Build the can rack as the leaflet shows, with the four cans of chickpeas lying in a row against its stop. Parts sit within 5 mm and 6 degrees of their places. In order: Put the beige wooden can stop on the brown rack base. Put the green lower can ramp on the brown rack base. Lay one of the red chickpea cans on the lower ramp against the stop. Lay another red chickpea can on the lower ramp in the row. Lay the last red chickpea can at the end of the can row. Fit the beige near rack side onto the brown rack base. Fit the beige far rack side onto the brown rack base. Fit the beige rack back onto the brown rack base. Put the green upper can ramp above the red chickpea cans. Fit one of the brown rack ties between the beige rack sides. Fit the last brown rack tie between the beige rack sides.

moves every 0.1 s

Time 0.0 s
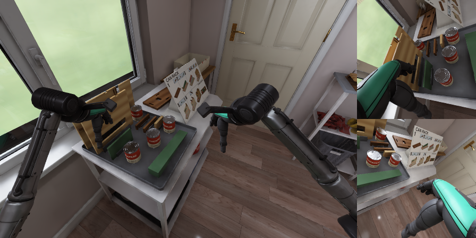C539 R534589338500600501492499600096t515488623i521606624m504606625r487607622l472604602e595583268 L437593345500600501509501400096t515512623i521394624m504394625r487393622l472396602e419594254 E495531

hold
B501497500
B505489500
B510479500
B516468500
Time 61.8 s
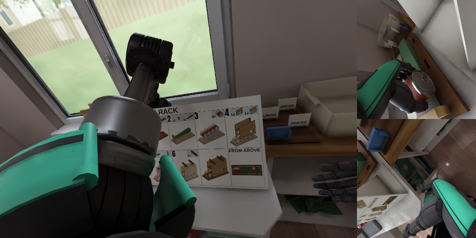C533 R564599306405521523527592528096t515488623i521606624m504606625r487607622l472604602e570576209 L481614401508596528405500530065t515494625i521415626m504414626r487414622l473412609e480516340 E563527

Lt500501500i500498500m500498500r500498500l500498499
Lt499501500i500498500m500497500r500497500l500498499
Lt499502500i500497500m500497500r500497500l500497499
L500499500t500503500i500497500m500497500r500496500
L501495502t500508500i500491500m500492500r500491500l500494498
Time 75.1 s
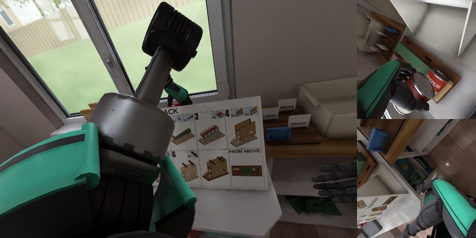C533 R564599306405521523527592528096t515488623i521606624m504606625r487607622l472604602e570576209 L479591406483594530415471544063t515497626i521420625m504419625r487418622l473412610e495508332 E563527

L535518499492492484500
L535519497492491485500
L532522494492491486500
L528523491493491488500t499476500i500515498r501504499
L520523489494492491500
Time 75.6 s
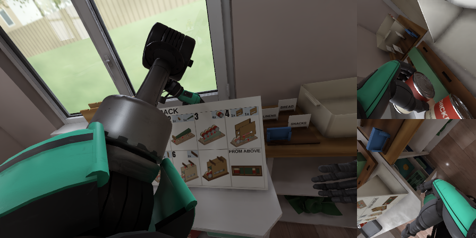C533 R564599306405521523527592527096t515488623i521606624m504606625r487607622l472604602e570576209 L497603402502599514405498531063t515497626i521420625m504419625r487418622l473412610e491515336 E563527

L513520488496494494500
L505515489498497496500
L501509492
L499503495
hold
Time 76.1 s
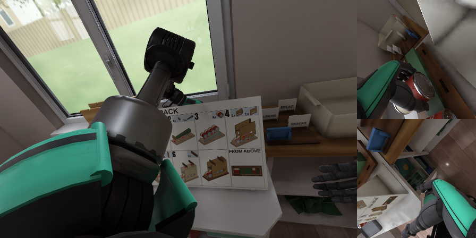C533 R564599306405521523527592527096t515488623i521606624m504606625r487607622l472604602e570576209 L499609398507599511404503527063t515497626i522420625m504419625r488418621l473412610e491517337 E563527

hold
L500498500
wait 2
L499499499
L499501497501500500500
L499502496502500500500
L499502496503501499500
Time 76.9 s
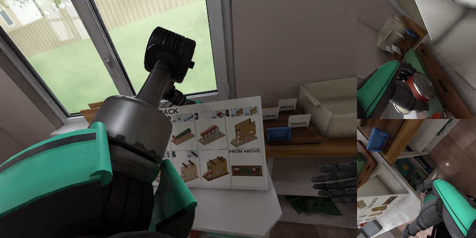C533 R564599306405521523527592527096t515488623i521606624m504606625r487607622l472604602e570576209 L499610398507599513404503528063t515497626i522420625m504419625r488418621l473412610e492516337 E563527

L498502495
L498502495502500499500
L499503496502500500500
L500503498
L500502499
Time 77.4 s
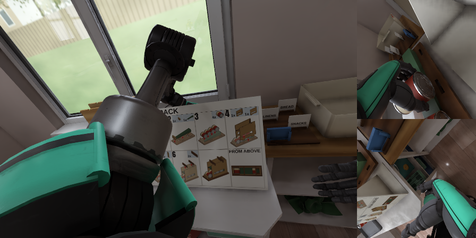C533 R564599306405521523527592528096t515488623i521606624m504606625r487607622l472604602e570576209 L498612396507598516404503528063t515497626i522420625m504419625r488418621l473412610e492515337 E563527

hold
L500498500
hold
hold
L499498499t501476500m499507499
hold
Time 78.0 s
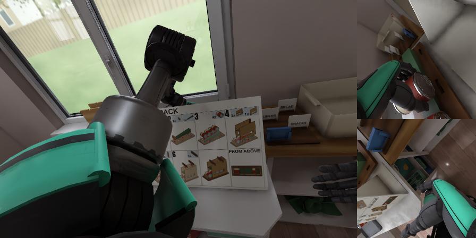C533 R564599306405521523527592528096t515488623i521606624m504606625r487607622l472604602e570576209 L498612396507598516404503528063t515497626i522420625m504419625r488419621l473412610e492516337 E563527

hold
L500499500t500483500i500510499m500505499r500502500
Lt500495501i500503500m500501500r500501500l500499500
L500498499t499501500i500499500m500499500r500499500
Lt499501500i500499500m500498500r500498500l500499500
Li500499500l500499500
Ll500499500
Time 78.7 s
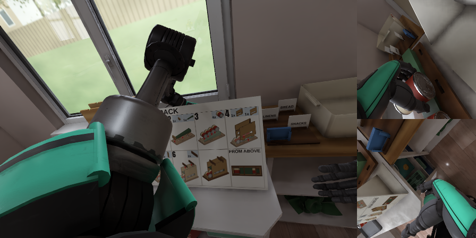C533 R564599306405521523527592528096t515488623i521606624m504606625r487607622l472604602e570576209 L498612396507598516404503528068t515500626i522418626m504417626r488417621l473411609e492515337 E563527

hold
hold
L500496503
L501492505t500499501
L502489507
L503487509
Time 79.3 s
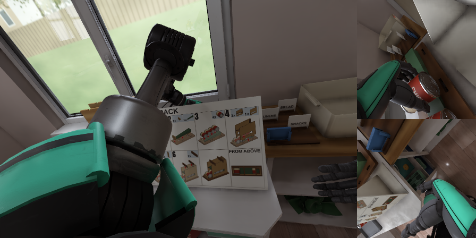C533 R564599306405521523527592528096t515488623i521606624m504606625r487607622l472604602e570576209 L499610398507598516404503528068t515501626i522418626m504417626r488417621l473411609e492515337 E563527

L503488509
L502489508t500498500
L502489507t500499500
L502488508t500501500i500499500m500499500r500499500l500498499
L503487509t500503499i500495500m500495500r500494500l500497499
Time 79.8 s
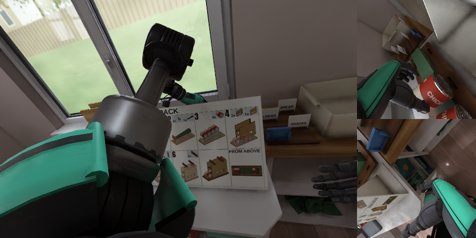C533 R564599306405521523527592528096t515488623i521606624m504606625r487607622l472604602e570576209 L500604402507598516404503528067t516499626i522418626m504417626r488416621l473411609e491515337 E563527

L503486511m500495500
L503486510i500496500
L502488508t499502499i500494500m500495500r500496500l499498499
L501492504
Lt500500499l500498499
